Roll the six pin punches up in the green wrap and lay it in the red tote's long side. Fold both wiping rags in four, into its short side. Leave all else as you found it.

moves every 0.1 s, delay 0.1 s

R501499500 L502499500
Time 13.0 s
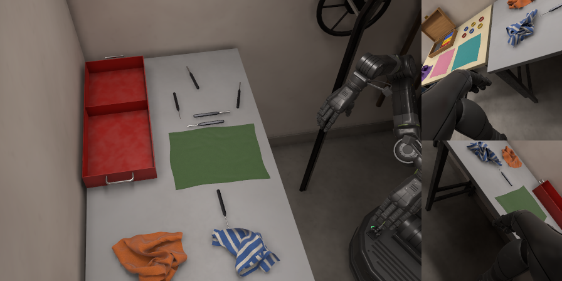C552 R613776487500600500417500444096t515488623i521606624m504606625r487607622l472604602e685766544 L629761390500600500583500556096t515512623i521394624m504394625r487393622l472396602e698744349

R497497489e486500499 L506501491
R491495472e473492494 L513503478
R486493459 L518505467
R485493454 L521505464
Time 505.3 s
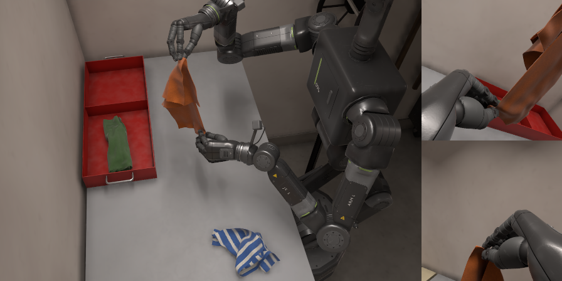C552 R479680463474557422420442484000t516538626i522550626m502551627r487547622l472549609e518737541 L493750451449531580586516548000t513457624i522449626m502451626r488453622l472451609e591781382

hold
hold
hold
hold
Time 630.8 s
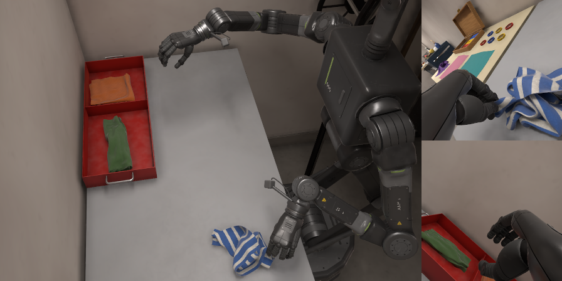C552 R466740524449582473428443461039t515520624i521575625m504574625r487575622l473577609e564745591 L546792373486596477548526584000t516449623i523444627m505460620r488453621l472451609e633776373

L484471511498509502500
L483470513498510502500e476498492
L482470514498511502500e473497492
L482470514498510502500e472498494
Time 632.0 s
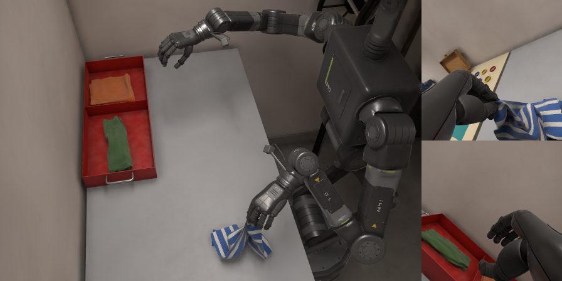C552 R466740524450582473428443461039t515520624i521575625m504574625r487575622l473577609e564745591 L531766385475594477569534564000t516449623i523444627m505460620r488453621l472451609e610775370

hold
hold
hold
hold
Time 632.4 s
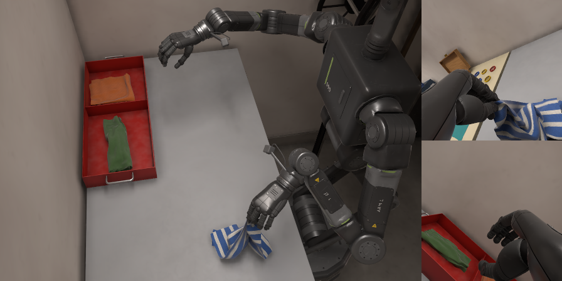C552 R466740524450582473428443461039t515520624i521575625m504574625r487575622l473577609e564745591 L531766385474594477569534564000t516449623i523444627m505460620r488453621l472451609e610775370

hold
hold
hold
hold
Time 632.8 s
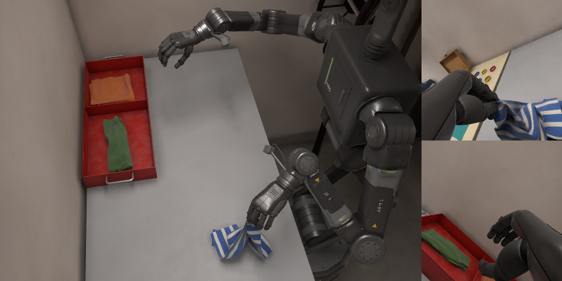C552 R466740524450582473428443461039t515520624i521575625m504574625r487575622l473577609e564745591 L531766385474594477569534564000t516449623i523444627m505460620r488453621l472451609e610775370

hold
R501502499496500497500 L492488505499504501500
R502505498492500495500 L482476510498507502500
R501507498490501494500 L476469513498509503500
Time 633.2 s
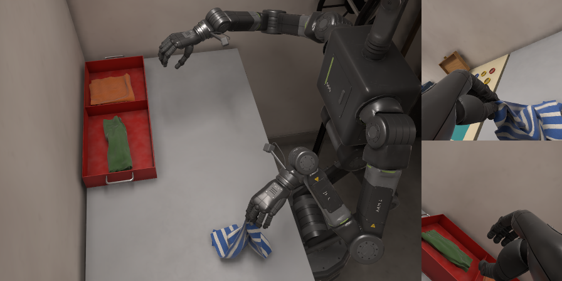C552 R466741523452582468426443464039t515520624i521575625m504574625r487575622l473577609e564746591 L527762387472593477571536560000t516449623i523444627m505460620r488453621l472451609e604774371

R501508498490501494500 L476469513498509503500
R502508497490501493500 L477469513498510504500e466489501
R503507497491500493500 L477469513498510504500e467487501
R503506497491500493500 L477469513498510503500e468487502
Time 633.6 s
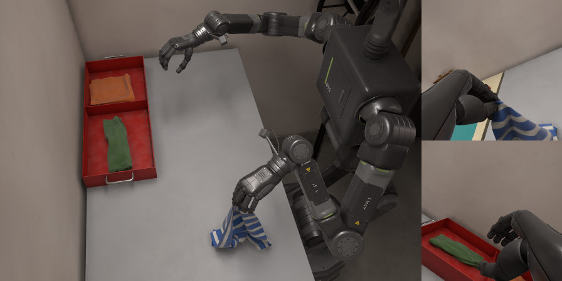C552 R467745522459581457420446473039t515520624i521575625m504574625r487575622l473577609e565748591 L517750393465591478577541549000t516449623i523444627m505460620r488453621l472451609e590770372

R502506498490501494500 L477469513499509503500e468486505
R502508497490501494500 L477469514498509504500
R502508497490501493500 L478470515498510504500
R503508497490500493500 L479470516498510504500
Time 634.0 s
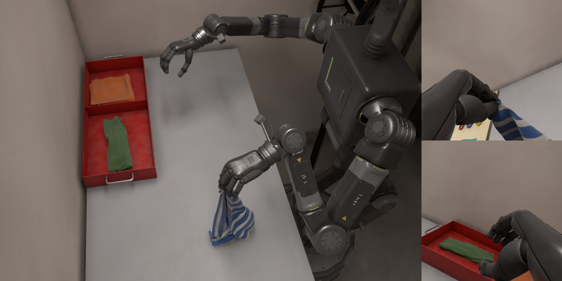C552 R468748521466578447415450481039t515520624i521575625m504574625r487575622l473577609e567750590 L508737399458589481580546538000t516449623i523444627m505460620r488453621l472451609e577764374

R504508497490500493500 L480470518499510504500
R504509496489501493500 L481471520499510505500
R504509496489501493500 L482472522499510506500
R504509496489501493500 L483473523499510506500t505466478
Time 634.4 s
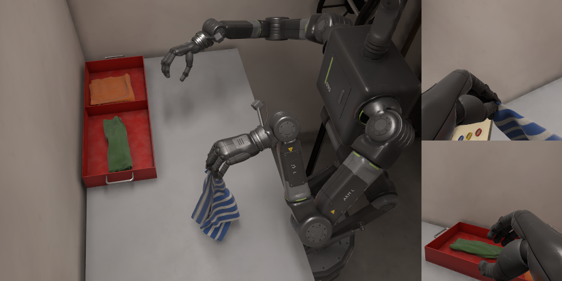C552 R469752519473571435411456489039t515520624i521575625m504574625r487575622l473577609e569753589 L499726407451586485582551526000t516449623i523444627m505460620r488453621l472451609e567759378

R504509496489501493500 L484472523499510505500
R504509495489501493500 L483472522499510505500
R504510495489500493500 L483472523499510505500
R504509495489500493500 L483473523499510506500
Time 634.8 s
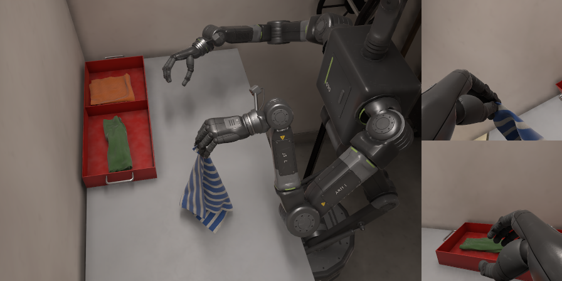C552 R470755517479562425407464496039t515520624i521575625m504574625r487575622l473577609e571756587 L491715418444582491581557513000t516449623i523444627m505460620r488453621l472451609e559753383

R504509495490500492500 L484473523499510506500
R504509495490501492500 L487475522500509505500
R505510495489501493500 L489477520500507504500
R505511494489501493500 L491479520500506503500
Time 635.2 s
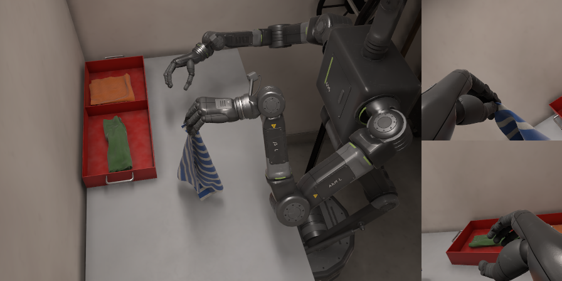C552 R472760515484552416403474502039t515520624i521575625m504574625r487575622l473577609e573760585 L485705427438578498578562503000t516449623i523444627m505460620r488453621l472451609e552747388

R505510494489501493500 L492480520500505503500
R505510494489501493500 L492481520501505503500e489486510
R505510494489500493500 L492481520501505504500e490486508
R505509494489500493500 L493481519500505503500e491484503
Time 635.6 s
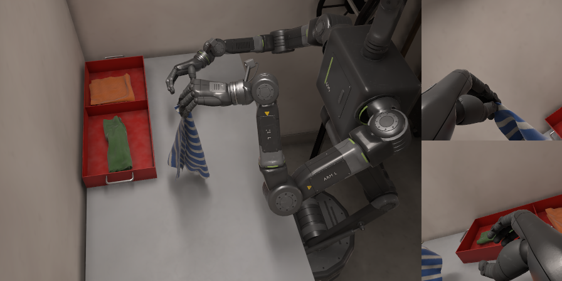C552 R473764513488540409401484506039t515520624i521575625m504574625r487575622l473577609e575764582 L481697436435576502576565498000t516449623i523444627m505460620r488453621l472451609e548741393

R504509494490500493500 L494482518500504503500e492481499
R503505496493501495500 L496487512e495486497
Le498495499
hold
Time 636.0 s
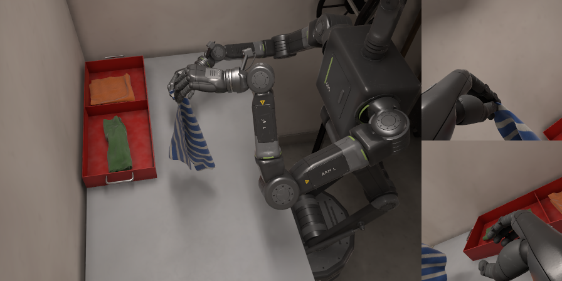C552 R474766511490531405401492508039t515520624i521575625m504574625r487575622l473577609e576767580 L479693442433574504574567495000t516449623i523444627m505460620r488453621l472451609e545735393

hold
hold
hold
hold
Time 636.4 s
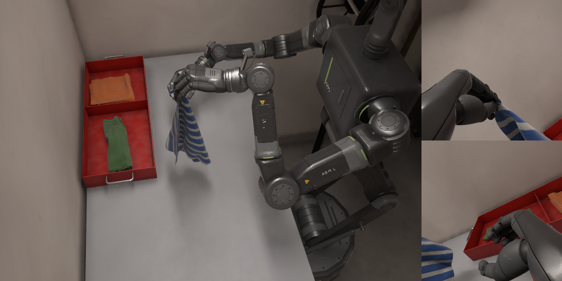C552 R474766511490531405401492508039t515520624i521575625m504574625r487575622l473577609e576767580 L479693442433574505574567495000t516449623i523444627m505460620r488453621l472451609e545736393

hold
L503498498
hold
hold
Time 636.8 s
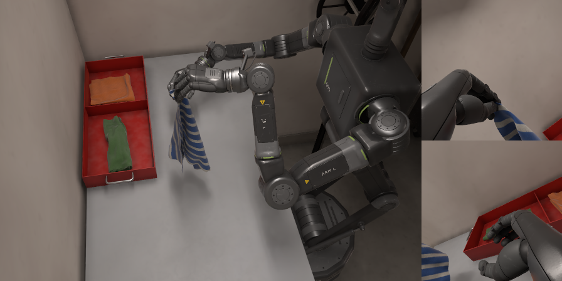C552 R474766511490531405401492508039t515520624i521575625m504574625r487575622l473577609e576767580 L479692442433574505574567495000t516449623i523444627m505460620r488453621l472451609e545735393

hold
hold
hold
hold
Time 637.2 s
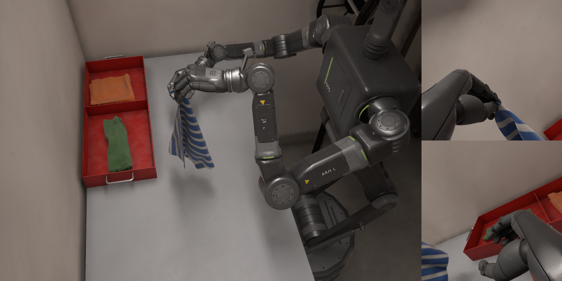C552 R474766511490531405401492508039t515520624i521575625m504574625r487575622l473577609e576767580 L479692442433574505574567495000t516449623i523444627m505460620r488453621l472451609e545735393

hold
hold
hold
hold
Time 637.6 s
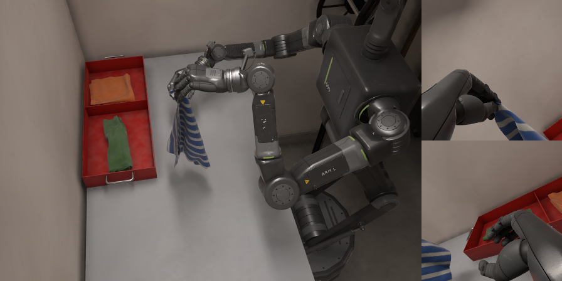C552 R474766511490531405401492508039t515520624i521575625m504574625r487575622l473577609e576767580 L479692442433574505574567495000t516449623i523444627m505460620r488453621l472451609e545735393

hold
hold
hold
hold
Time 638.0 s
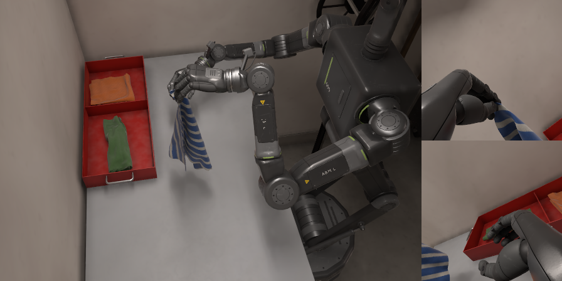C552 R474766511490531405401492508039t515520624i521575625m504574625r487575622l473577609e576767580 L479692442433574505574567495000t516449623i523444627m505460620r488453621l472451609e545735393

hold
hold
hold
hold
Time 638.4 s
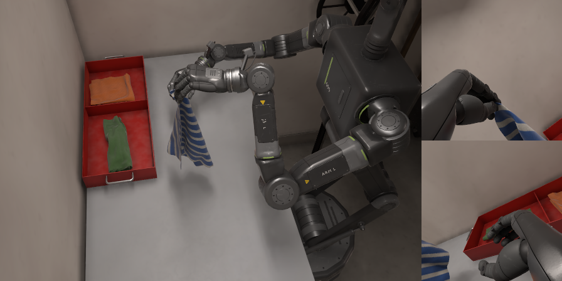C552 R474766511490531405401492508039t515520624i521575625m504574625r487575622l473577609e576767580 L479692442433574505574567495000t516449623i523444627m505460620r488453621l472451609e545735393

hold
hold
hold
hold
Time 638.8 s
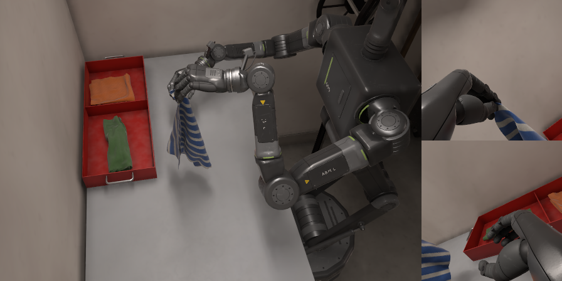C552 R474766511490531405401492508039t515520624i521575625m504574625r487575622l473577609e576767580 L479692442433574505574567495000t516449623i523444627m505460620r488453621l472451609e545735393

hold
hold
hold
hold
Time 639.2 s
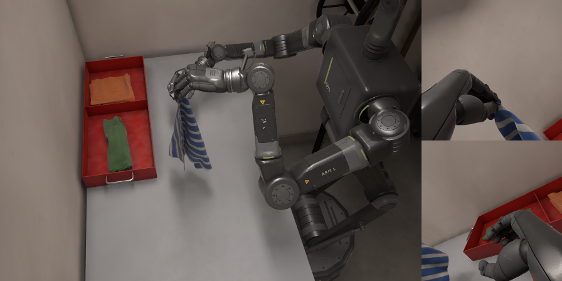C552 R474766511490531405401492508039t515520624i521575625m504574625r487575622l473577609e576767580 L479692442433574505574567495000t516449623i523444627m505460620r488453621l472451609e545735393

hold
hold
hold
hold
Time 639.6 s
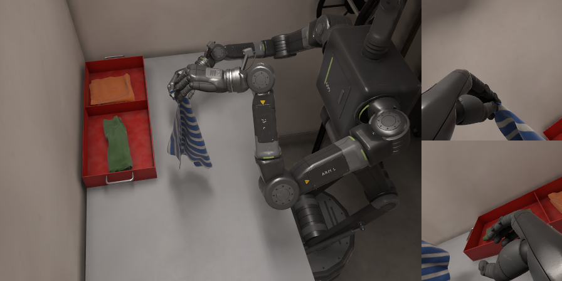C552 R474766511490531405401492508039t515520624i521575625m504574625r487575622l473577609e576767580 L479692442433574505574567495000t516449623i523444627m505460620r488453621l472451609e545735393

hold
hold
hold
hold
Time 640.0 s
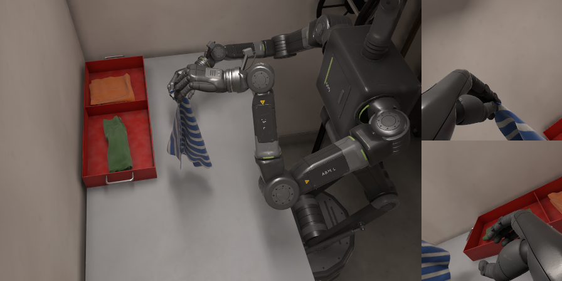C552 R474766511490531405401492508039t515520624i521575625m504574625r487575622l473577609e576767580 L479692442433574505574567495000t516449623i523444627m505460620r488453621l472451609e545735393

hold
hold
hold
hold
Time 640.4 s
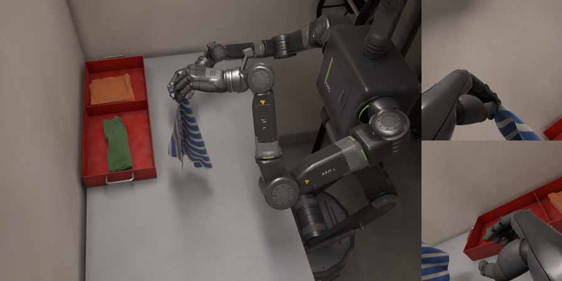C552 R474766511490531405401492508039t515520624i521575625m504574625r487575622l473577609e576767580 L479692442433574505574567495000t516449623i523444627m505460620r488453621l472451609e545735393

hold
hold
hold
hold
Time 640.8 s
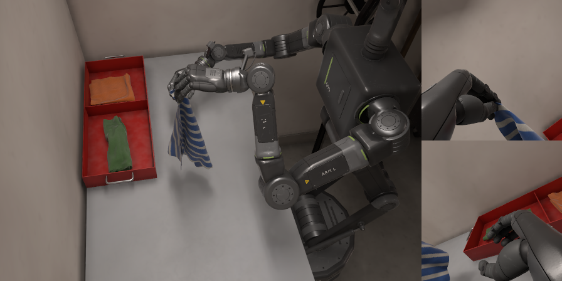C552 R474766511490531405401492508039t515520624i521575625m504574625r487575622l473577609e576767580 L479692442433574505574567495000t516449623i523444627m505460620r488453621l472451609e545735393

hold
hold
hold
hold
hold
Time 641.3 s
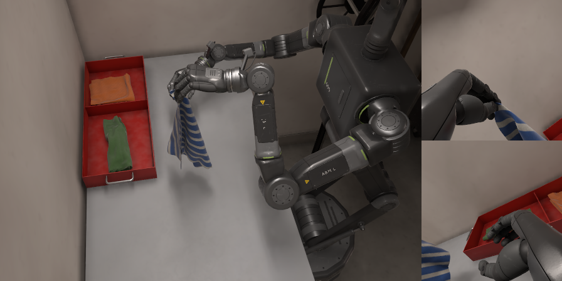C552 R474766511490531405401492508039t515520624i521575625m504574625r487575622l473577609e576767580 L479692442433574505574567495000t516449623i523444627m505460620r488453621l472451609e545735393

hold
hold
hold
hold
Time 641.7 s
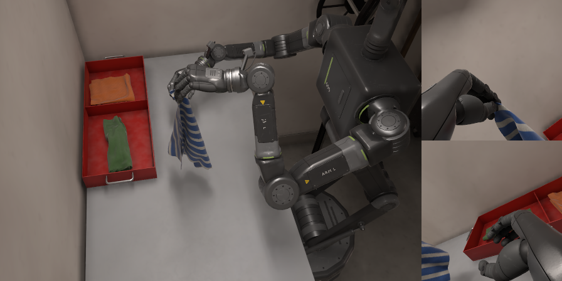C552 R474766511490531405401492508039t515520624i521575625m504574625r487575622l473577609e576767580 L479692442433574505574567495000t516449623i523444627m505460620r488453621l472451609e545735393

hold
hold
hold
hold
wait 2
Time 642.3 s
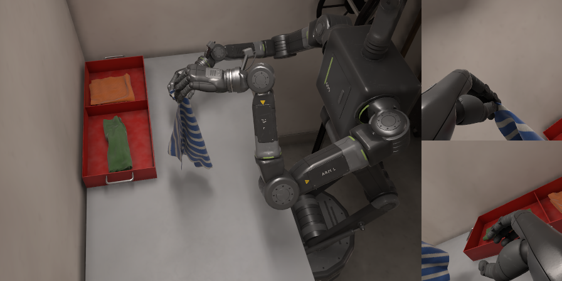C552 R474766511490531405401492508039t515520624i521575625m504574625r487575622l473577609e576767580 L479692442433574505574567495000t516449623i523444627m505460620r488453621l472451609e545735393

hold
hold
hold
hold
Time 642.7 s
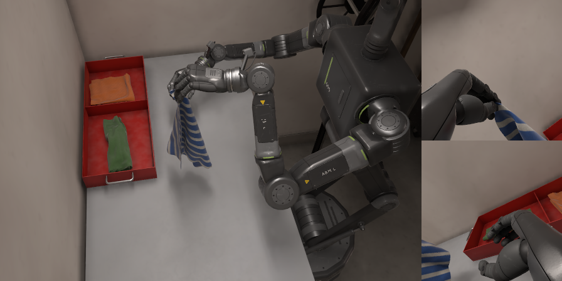C552 R474766511490531405401492508039t515520624i521575625m504574625r487575622l473577609e576767580 L479692442433574505574567495000t516449623i523444627m505460620r488453621l472451609e545735393

R502499500500498500500 L505499502500507501500
R502498500500495500500 L509499505500513501500
R502497500500494500500 L511499506500516501500
R502497500500494501500 L511499506501516501500
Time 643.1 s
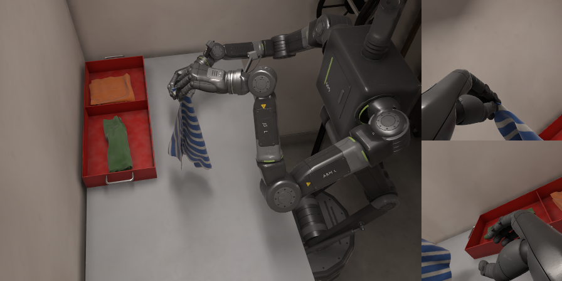C552 R475766511494531405400492503039t515520624i521575625m504574625r487575622l473577609e575767580 L481692444434574514572568485000t516449623i523444627m505460620r488453621l472451609e547737390

R502498500500495501500 L510499507501516501500
R502497500500495500500 L510499507500516500500
R502497501501495500500 L510499507500515500500
R502497501501494500500 L510498506501515501500
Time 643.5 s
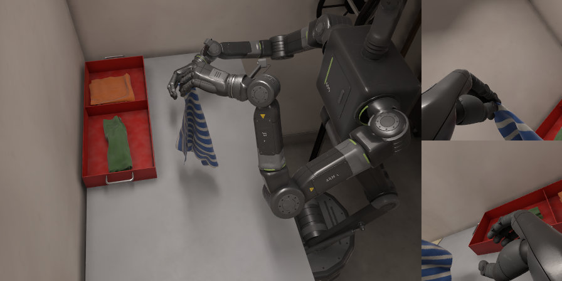C552 R475765512501531405400491496039t515520624i521575625m504574625r487575622l473577609e573767579 L485692448438573528567568470000t516449623i523444627m505460620r488453621l472451609e549739388

R502497500500494500500 L510499507501516501500
R502497500500494500500 L509499507501516501500
R503498500500495500500 L509499507500516501500
R502498500500495500500 L510499506500516501500
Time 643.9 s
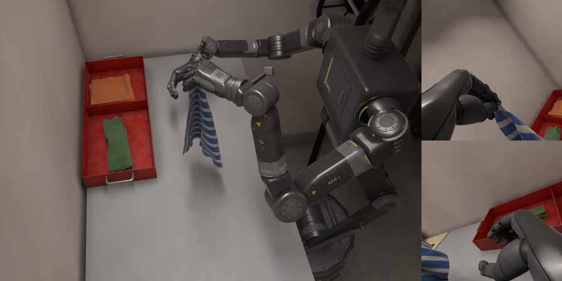C552 R476765512509531405401492488039t515520624i521575625m504574625r487575622l473577609e571767578 L489692452445572542558569456000t516449623i523444627m505460620r488453621l472451609e550741386

R502497499500494500500 L510499507501516500500
R502497499500494500500 L509499507501516500500
R503497500500494501500 L509499507501516500500
R503498500500494500500 L509499507501516501500
